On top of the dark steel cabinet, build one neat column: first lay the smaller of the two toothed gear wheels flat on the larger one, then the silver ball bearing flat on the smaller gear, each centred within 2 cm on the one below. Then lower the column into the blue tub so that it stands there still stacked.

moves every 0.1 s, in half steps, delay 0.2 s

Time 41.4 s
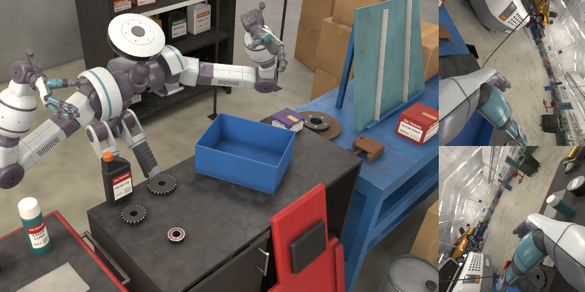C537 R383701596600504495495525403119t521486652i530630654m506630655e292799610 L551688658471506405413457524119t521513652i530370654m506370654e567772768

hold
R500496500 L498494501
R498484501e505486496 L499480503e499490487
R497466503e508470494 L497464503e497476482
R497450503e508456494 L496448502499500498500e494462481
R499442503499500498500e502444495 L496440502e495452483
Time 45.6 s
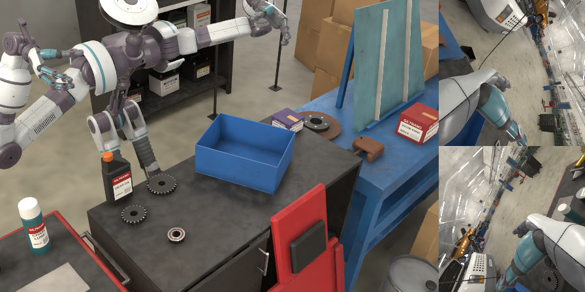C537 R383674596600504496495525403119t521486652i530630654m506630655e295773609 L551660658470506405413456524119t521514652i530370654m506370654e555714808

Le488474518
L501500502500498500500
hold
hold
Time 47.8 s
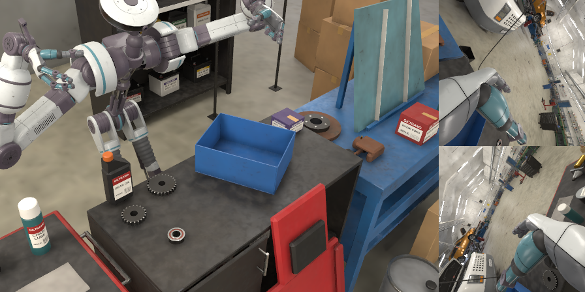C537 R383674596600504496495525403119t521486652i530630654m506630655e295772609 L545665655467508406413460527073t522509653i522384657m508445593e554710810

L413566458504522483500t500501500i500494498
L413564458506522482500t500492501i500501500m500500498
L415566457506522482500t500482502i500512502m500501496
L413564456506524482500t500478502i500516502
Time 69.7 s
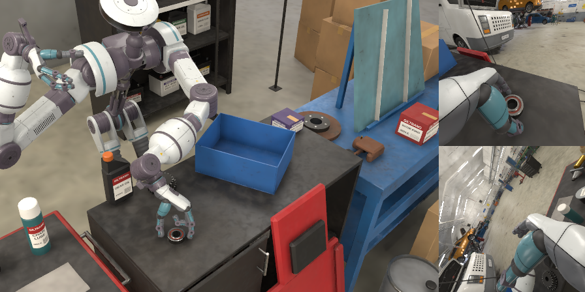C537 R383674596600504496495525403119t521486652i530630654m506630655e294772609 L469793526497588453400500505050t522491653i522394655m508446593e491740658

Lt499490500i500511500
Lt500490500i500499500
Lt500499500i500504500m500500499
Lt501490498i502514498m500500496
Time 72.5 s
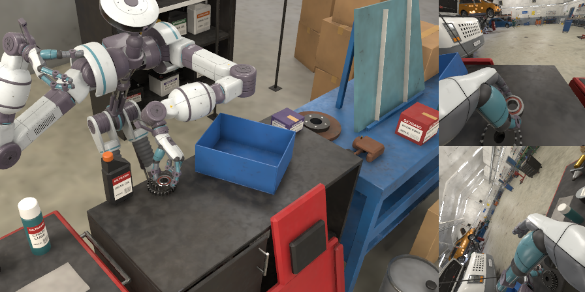C537 R383674596600504496495525403119t521486652i530630654m506630655e294772609 L455776580478588458413501549034t522479653i521406655m509444579e533730688

L488522544e521512524
L494526522e508514510
Le503508503
hold
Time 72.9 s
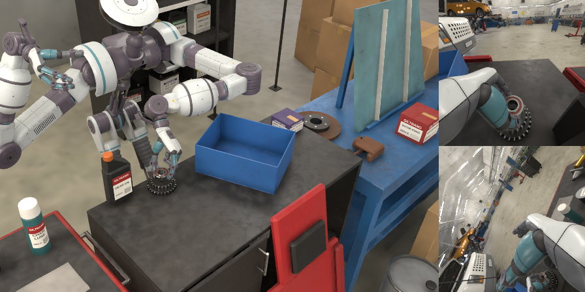C537 R384674596600504496495525403119t521486652i530630654m506630655e294772609 L452780590475588460416501555034t522479653i521406655m509444579e538733693

L500498500
hold
hold
L500500500501502502500
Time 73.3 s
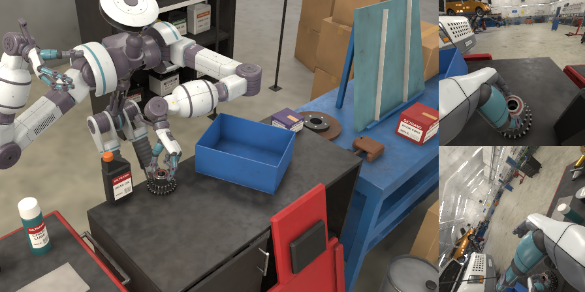C537 R383674596600504496495525403119t521486652i530630654m506630655e294772609 L452781590475588461416500555034t522479653i521406655m509444579e537733693

L500504500
L501506502
L501508502
L501508502
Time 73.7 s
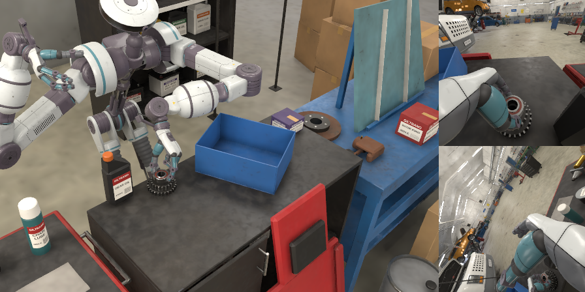C537 R383674596600504496495525403119t521486652i530630654m506630655e294772609 L452782590474588461417500555034t522479653i521406655m509444579e538734693

L501510502
L499510503
L498510501
L500498500
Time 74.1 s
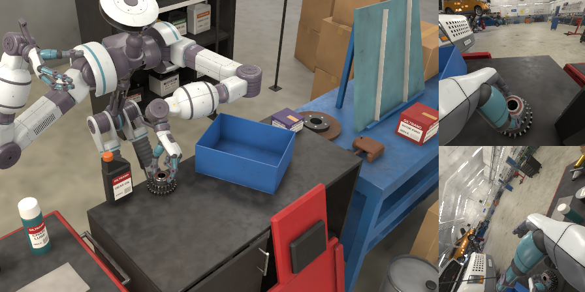C537 R383674596600504496495525403119t521486652i530630654m506630655e294772609 L452784590474588461417500555034t522479653i521406655m509444579e538735693

L500498500
hold
hold
hold
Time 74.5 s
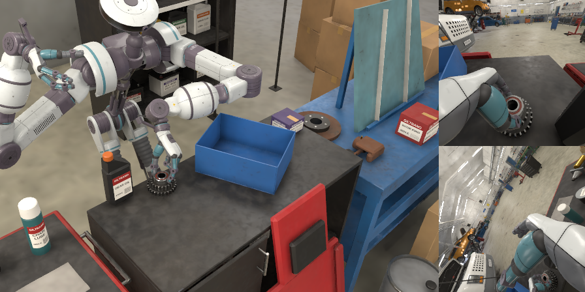C537 R383674596600504496495525403119t521486652i530630654m506630655e294772609 L452783590474588461417500555034t522479653i521406655m509444579e538736693

hold
L500500500t501481497i503520497m500500499
Lt500493499i501507499m500500499
Lt500501500i500499500m500500501
Lm500500501
Lt500501500i500499500
hold
Lt500502500i500498500
Lt500506500i500494500m500501504
Lt500510500i500489500m500500507
Lt500510500i500489500m500500507
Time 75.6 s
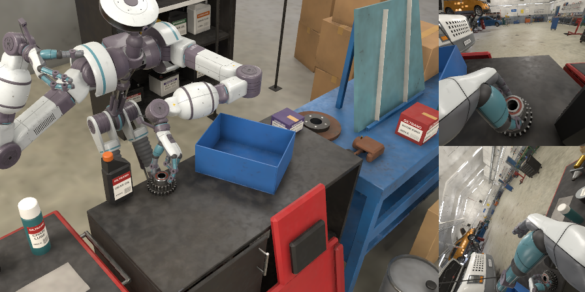C537 R383674596600504496495525403119t521486652i530630654m506630655e294772609 L452783590474588461417500555038t522482653i521402655m509444580e538736693

Lt500510500i500490500m500500507
Lt500510500i500491500m500501506
Lt500511500i500490500m500501505
Lt500511500i500489500
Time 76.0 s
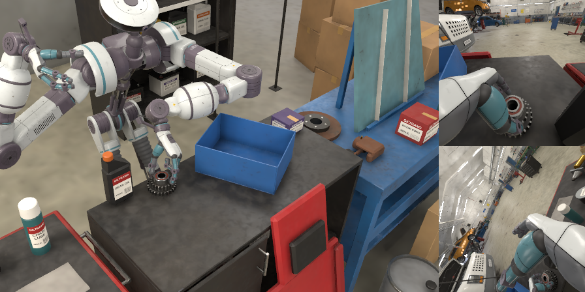C537 R383674596600504496495525403119t521486652i530630654m506630655e294772609 L452783590474588461417500555054t522493653i521391655m509445588e538736693

Lt500510500i500493500
Lt500510498i501491498
Li501493498
Lt500504499
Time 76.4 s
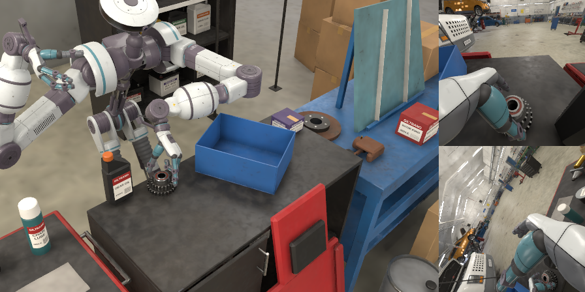C537 R383674596600504496495525403119t521486652i530630654m506630655e294772609 L452783590474588461417500555076t521509653i521377655m509446592e538736693

hold
hold
hold
hold
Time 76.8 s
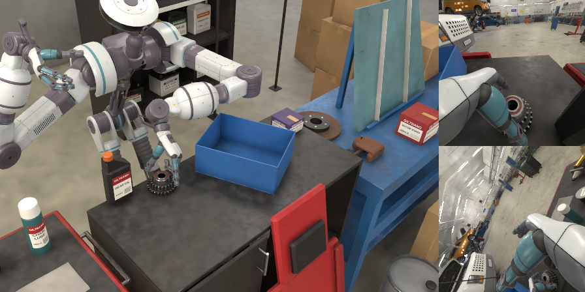C537 R383674596600504496495525403119t521486652i530630654m506630655e294772609 L452783590474588461417500555085t521514652i522370653m509446592e538736693

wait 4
L498498501
L498488501502502499500
L497476499503506497500
L498472496511512489500
L496478495516516482500
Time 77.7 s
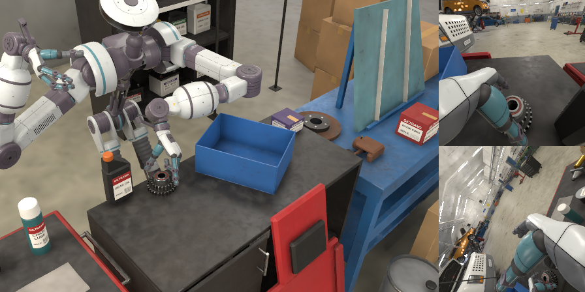C537 R383674596600504496495525403119t521486652i530630654m506630655e294772609 L452781590474589463418500557085t521514652i522370653m509446592e538734693

L496482495521520478500e477442475
L494486496523522477500e477442477
L496484495523522477500e472444475
L496486495523520477500e472452475
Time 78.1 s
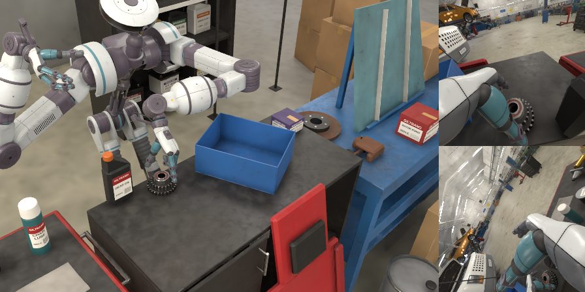C537 R383674596600504496495525403119t521486652i530630654m506630655e294772609 L451778590482595475424502565085t521514652i522370653m509446592e536727690

L496484495521520478500e470454475
L494486496520520481500
L495490498512512486500
hold
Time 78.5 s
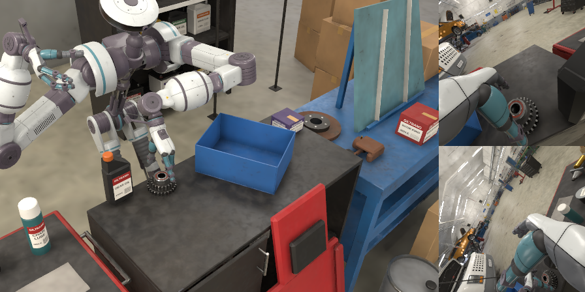C537 R383674596600504496495525403119t521486652i530630654m506630655e294772609 L451775590496600494436502577085t521514652i522370653m509446592e529715685

hold
L502498499
hold
Lm500500501
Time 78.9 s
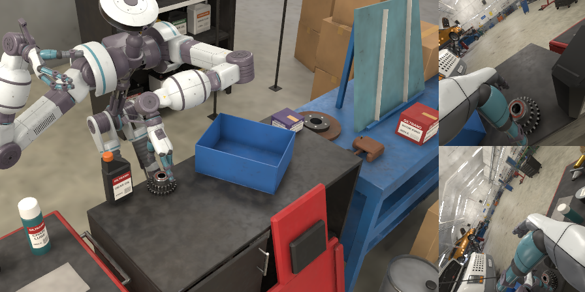C537 R383674596600504496495525403119t521486652i530630654m506630655e294772609 L451775590499600496438502578085t521514652i522370653m509446592e528714684

Li502500500m499498514
Li505500501m498483541
Li507500501m497447557
Li506500501m498431546
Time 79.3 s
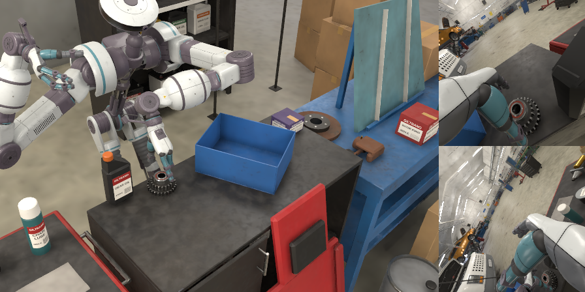C537 R383674596600504496495525403119t521486652i530630654m506630655e294772609 L451775590498600496438502578086t521514652i524370653m508444609e528714684

Lm499442520
Lm500472503
Lm500488499
hold
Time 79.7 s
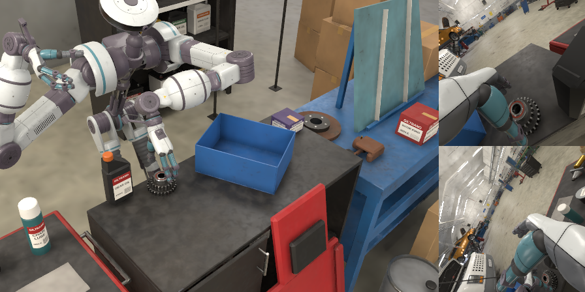C537 R383674596600504496495525403119t521486652i530630654m506630655e294772609 L451775590498600496438502578119t521514652i530372654m505375655e528714684

L500508500503502501500
L500520500
L500538500
L497554499500498500500e497526493
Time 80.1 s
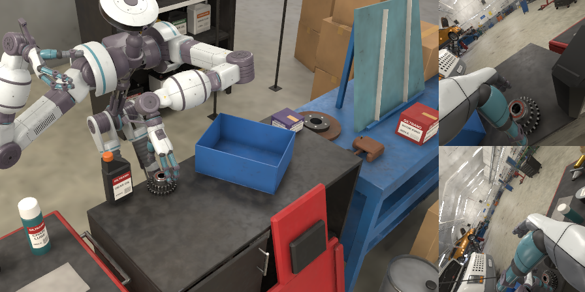C537 R383674596600504496495525403119t521486652i530630654m506630655e294772609 L451776590498600497438501579119t521514652i530372654m505370654e528715684

L498562501e497528493
L500558500
L500546500
L500534500
